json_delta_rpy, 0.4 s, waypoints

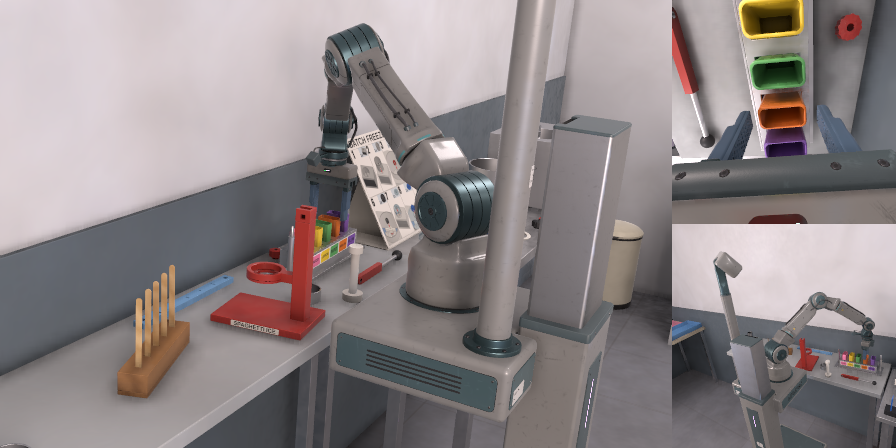R 516 -384 112, 1 1 -100, 100 5 1, 68. Base. Camera -437 1356 701, 45 -84 -30, -87 -49 7

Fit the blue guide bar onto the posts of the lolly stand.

{"arm": {"position": {"x": 12.0, "y": 74.5, "z": 55.2}, "rotation": {"roll": -0.5, "pitch": 0.6, "yaw": 0.0}}, "base": {"forward": -0.1, "left": 0.0, "turn_left": 0.0}}
